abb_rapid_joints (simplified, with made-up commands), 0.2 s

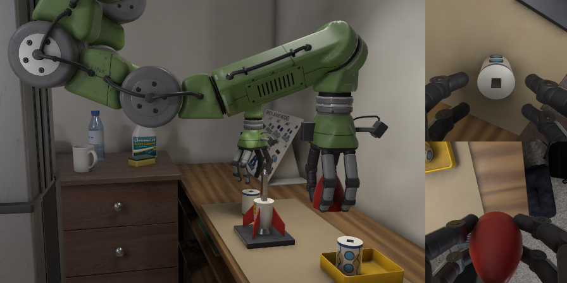R joints 7 -32 89 54 123 143 -148, 447 -243 1023, 0 0 -100, -10 -100 0, 34, tips 19 -25 146, 18 25 146, -18 25 146, -18 -26 146. L joints 20 -19 72 42 39 -116 49, 466 340 914, 0 -1 -100, -87 -50 0, 58, tips 18 37 146, 18 -36 146, -18 -37 146, -18 37 146. Torso joints 820. Base. Camera 130 -917 1248, 16 97 -17, 99 -16 0
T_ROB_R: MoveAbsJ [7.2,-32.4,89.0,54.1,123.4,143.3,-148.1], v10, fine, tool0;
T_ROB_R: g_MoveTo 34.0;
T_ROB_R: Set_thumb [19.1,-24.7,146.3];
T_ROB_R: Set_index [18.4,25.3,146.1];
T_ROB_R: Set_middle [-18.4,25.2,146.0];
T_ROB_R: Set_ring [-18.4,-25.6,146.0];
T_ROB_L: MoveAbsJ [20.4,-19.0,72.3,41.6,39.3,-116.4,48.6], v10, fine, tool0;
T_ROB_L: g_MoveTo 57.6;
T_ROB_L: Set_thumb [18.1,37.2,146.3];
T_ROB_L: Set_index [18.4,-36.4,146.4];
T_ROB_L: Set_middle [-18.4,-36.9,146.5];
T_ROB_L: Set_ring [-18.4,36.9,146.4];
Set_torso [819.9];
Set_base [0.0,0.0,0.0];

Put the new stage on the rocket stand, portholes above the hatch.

T_ROB_R: g_MoveTo 19.5;
T_ROB_R: Set_thumb [18.9,-9.6,141.3];
T_ROB_R: Set_index [19.4,3.3,138.1];
T_ROB_R: Set_middle [-17.4,2.4,137.3];
T_ROB_R: Set_ring [-17.4,-3.6,138.0];
T_ROB_L: MoveAbsJ [21.1,-19.1,71.9,41.9,38.7,-115.8,48.0], v40, fine, tool0;
T_ROB_L: g_MoveTo 58.0;
T_ROB_L: Set_index [18.4,-36.7,146.5];
T_ROB_L: Set_ring [-18.4,37.1,146.4];
Set_base [0.1,0.0,0.0];
